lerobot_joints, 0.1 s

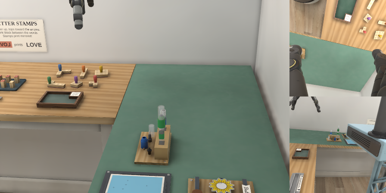R joints -28 21 24 108 -10 53 -34, 465 438 323, 0 0 -100, 0 100 0, 152, tips 0 -93 176, 30 122 160, 0 90 178, -30 122 160. Torso joints 529. Camera 572 -835 630, 7 90 -43, 100 -9 -3
{"j1.pos": -27.8, "j2.pos": 20.6, "j3.pos": 23.7, "j4.pos": 108.4, "j5.pos": -10.2, "j6.pos": 53.1, "j7.pos": -33.7, "grip.pos": 100, "thumb_x.pos": 0.0, "thumb_y.pos": -92.7, "thumb_z.pos": 175.9, "index_x.pos": 30.3, "index_y.pos": 121.5, "index_z.pos": 159.9, "middle_x.pos": 0.0, "middle_y.pos": 90.1, "middle_z.pos": 178.2, "ring_x.pos": -30.3, "ring_y.pos": 121.5, "ring_z.pos": 159.9, "t1.pos": 529.5}

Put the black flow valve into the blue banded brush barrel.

{"j1.pos": -26.6, "j2.pos": 20.0, "j3.pos": 23.3, "j4.pos": 109.9, "j5.pos": -10.2, "j6.pos": 51.6, "j7.pos": -34.5, "grip.pos": 97, "thumb_x.pos": 0.0, "thumb_y.pos": -85.7, "thumb_z.pos": 175.9, "index_x.pos": 30.3, "index_y.pos": 124.8, "index_z.pos": 156.9, "middle_x.pos": 0.0, "middle_y.pos": 83.1, "middle_z.pos": 178.2, "ring_x.pos": -30.3, "ring_y.pos": 124.8, "ring_z.pos": 156.9, "t1.pos": 529.5}
